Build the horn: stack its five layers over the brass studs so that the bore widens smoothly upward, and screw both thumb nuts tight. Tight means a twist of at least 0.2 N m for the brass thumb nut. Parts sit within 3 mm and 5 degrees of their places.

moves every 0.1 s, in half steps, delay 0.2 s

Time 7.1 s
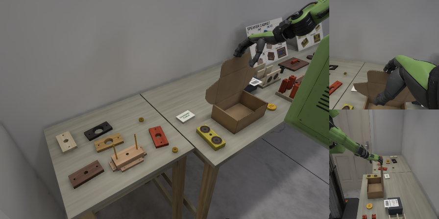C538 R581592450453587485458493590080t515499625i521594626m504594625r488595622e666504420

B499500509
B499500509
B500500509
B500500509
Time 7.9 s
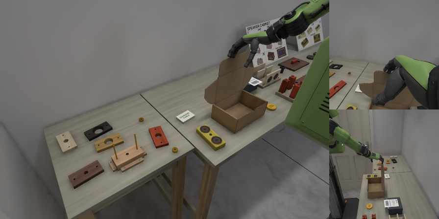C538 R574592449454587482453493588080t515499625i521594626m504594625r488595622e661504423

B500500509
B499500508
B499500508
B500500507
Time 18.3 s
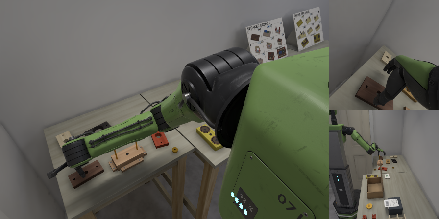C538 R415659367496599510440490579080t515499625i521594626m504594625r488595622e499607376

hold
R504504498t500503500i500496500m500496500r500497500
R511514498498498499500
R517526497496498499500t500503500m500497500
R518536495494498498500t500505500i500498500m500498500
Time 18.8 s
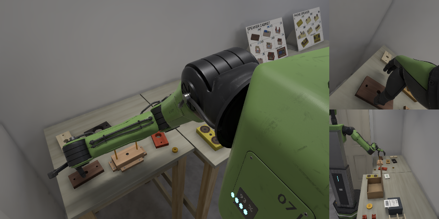C538 R415660367497600509439490579075t515501625i521591626m504592625r488592622e499607376

R512536496494498498500t500501500i500500499m499500500
R506532499t500504500i500497500m500498500
R501524498497500498500t500498500i500501500m500501500
R500516500
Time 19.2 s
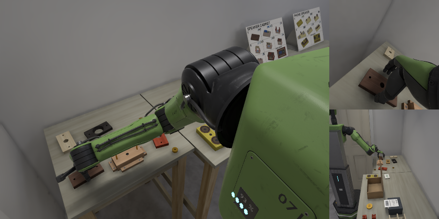C538 R418667366497600505438494579070t515505625i521589625m504590625r488592622e502609375

R500508500m500501500
Rt501506500i500491500m500491500r500492500
Rt502509500i500488500m500488500r500488500
Rt503499500i500499500m500496500r500494500
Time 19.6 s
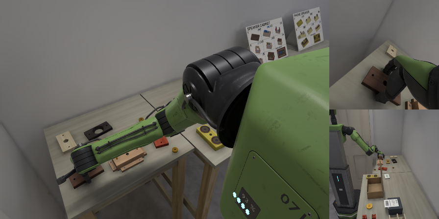C538 R418669365498600504438496579065t512508625i521588626m504589625r488590622e502610373

Rt504505500i500499500r500497500
Rt505515499i500494500m500499499r500498500
Rt506525497i500487499m500494499r500496500
hold
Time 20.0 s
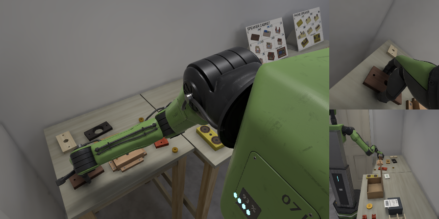C538 R418669364499600503438497578057t510511624i521583626m504584625r487584622e502611372

Rt507527496i499485498m500491499
hold
Rt507528496i500485498
Ri500485498
R500502522
R500490522e506476513
R501474520e506460513
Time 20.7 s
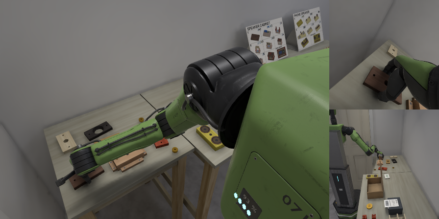C538 R418669364499600503438497578054t509512624i521581625m504582625r487583622e502611372

R499452516e503450514
R502438508t501527495r500496499e499448512
R502442504e500450507
R502450501e501454503
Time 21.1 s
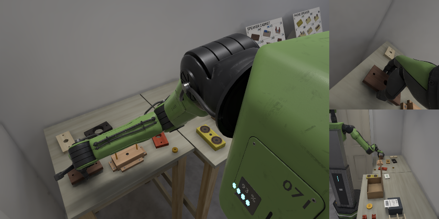C538 R418661366498600505439495579054t514513624i521582625m504582625r487582622e502602374

R499456502t500527495m501492499e501456503
R499456502e500456500
R500456500e500456500
R501454498t500527494r501497500e500456500
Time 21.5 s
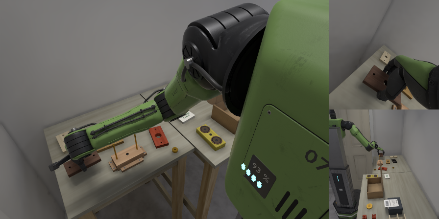C538 R418651366498600505439495579054t512513624i521582625m504582625r487582621e502592374

R500460500e500458500
R500472500e502464497
R500488500t500526495e501480498
hold
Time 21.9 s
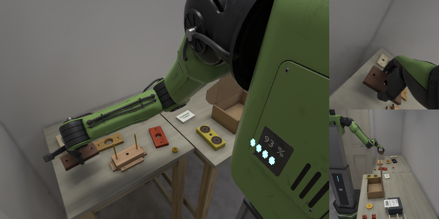C538 R418642366498600505439495579054t511513624i521582625m504583625r488583622e502583374

Rt501525496i500486499
Rt501524496r500497500
Rt501523497i500487499m500492499
R501498498
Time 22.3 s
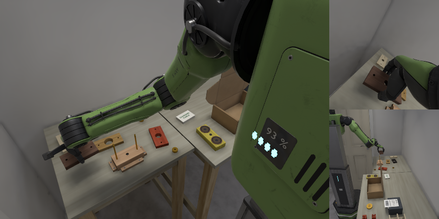C538 R418642366498600504438495579054t510513624i522581626m504583625r488583622e502582374

R508492498502498501500t502524496
R517484497
R532474492503498502500t503526495i499487498
R545466489503496502500
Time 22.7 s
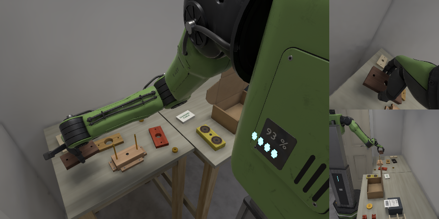C538 R420640366498600505438494578054t509512624i522581626m504582626r488584622e504581375

R563464491503494502500t503527495i499486498
R575468492503492502500
R568478492500494500500t503526495
R551490495498496499500m500492498
